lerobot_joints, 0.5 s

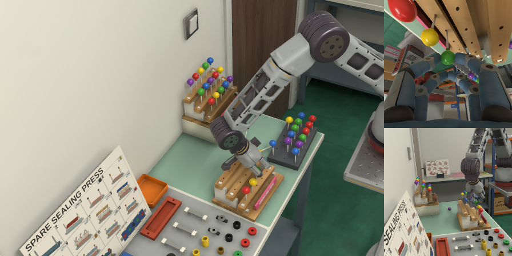R joints -46 43 97 -7 71 84, 599 315 132, -27 -44 -86, 84 -55 2, 20, tips 19 -18 146, 18 18 146, -18 5 146, -18 -6 146. Torso joints 463. Base. Camera 158 1352 1350, 41 -61 -68, -86 -51 -7
{"j1.pos": -46.0, "j2.pos": 42.5, "j3.pos": 97.1, "j4.pos": -6.9, "j5.pos": 70.8, "j6.pos": 83.6, "grip.pos": 16, "thumb_x.pos": 18.6, "thumb_y.pos": -17.7, "thumb_z.pos": 146.3, "index_x.pos": 18.4, "index_y.pos": 18.4, "index_z.pos": 146.4, "middle_x.pos": -18.4, "middle_y.pos": 5.0, "middle_z.pos": 145.8, "ring_x.pos": -18.4, "ring_y.pos": -6.0, "ring_z.pos": 145.7, "t1.pos": 462.7, "forward.pos": 0.0, "left.pos": 0.0, "turn_left.pos": 0.0}

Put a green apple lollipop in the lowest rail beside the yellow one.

{"j1.pos": -46.1, "j2.pos": 42.6, "j3.pos": 97.7, "j4.pos": -6.9, "j5.pos": 70.0, "j6.pos": 83.8, "grip.pos": 4, "thumb_x.pos": 18.6, "thumb_y.pos": -7.5, "thumb_z.pos": 143.1, "index_x.pos": 18.4, "index_y.pos": 3.3, "index_z.pos": 141.2, "middle_x.pos": -18.4, "middle_y.pos": -8.5, "middle_z.pos": 139.4, "ring_x.pos": -18.4, "ring_y.pos": 7.1, "ring_z.pos": 139.3, "t1.pos": 462.7, "forward.pos": 0.0, "left.pos": 0.0, "turn_left.pos": 0.0}
